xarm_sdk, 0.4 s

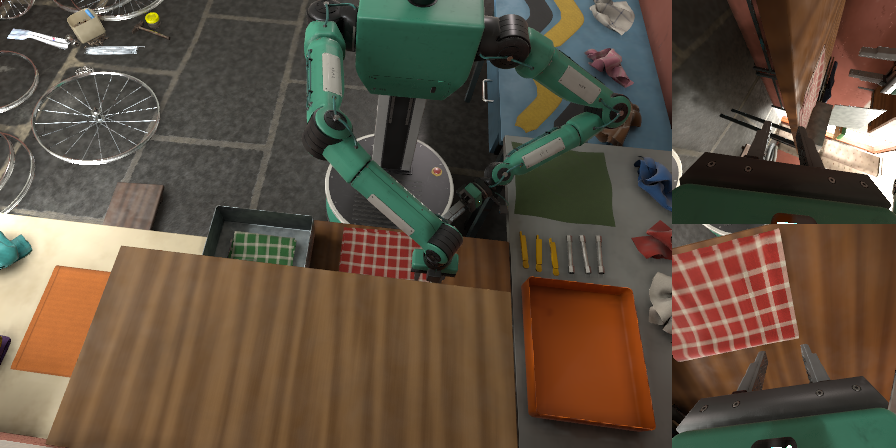R 670 105 92, 0 0 -100, 1 100 0, 50. L 433 169 2, 65 -67 -37, 26 -27 93, 37. Base. Camera 1161 -70 1277, -46 -7 -88, -13 99 -1
right.set_servo_cartesian([669.9, 105.1, 92.3, 179.8, 0.2, 179.3])
right.set_gripper_position(383)
left.set_servo_cartesian([433.0, 168.7, 1.6, 111.7, 0.0, 44.1])
left.set_gripper_position(283)
base.move(0.0, 0.0, 0.0)

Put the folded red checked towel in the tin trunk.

right.set_servo_cartesian([672.4, 105.7, 63.3, 179.7, 0.2, 179.2])
left.set_servo_cartesian([433.0, 168.9, 1.5, 111.7, 0.0, 44.1])
